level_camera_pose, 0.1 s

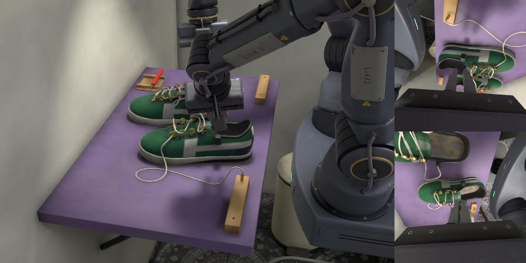R 24 454 954, 9 97 -20, 99 -10 -6, 2. L 44 501 841, 11 84 53, -99 12 2, 13. Base. Camera 645, 0 54 84, 100 0 0
R506614488509597480599490494002 L511625460511584553401512502013 B500500500

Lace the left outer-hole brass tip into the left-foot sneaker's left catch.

R507619481515587453598480494000 L507619455524583551403526503013
